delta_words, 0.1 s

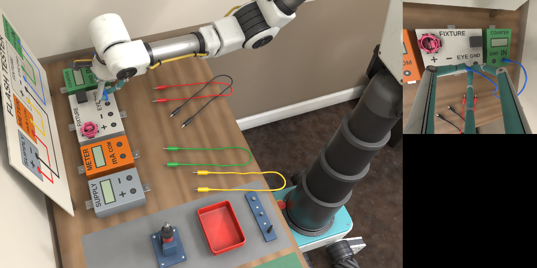R -235 890 722, -21 95 22, 25 -17 95, 7, tips 0 -16 198, 6 3 198, -5 3 198. Base. Camera 981, 4 84 55, 100 -5 0

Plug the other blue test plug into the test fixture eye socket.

R right 1 down 5 close 7t501511497i491492496m506493497 B500500500
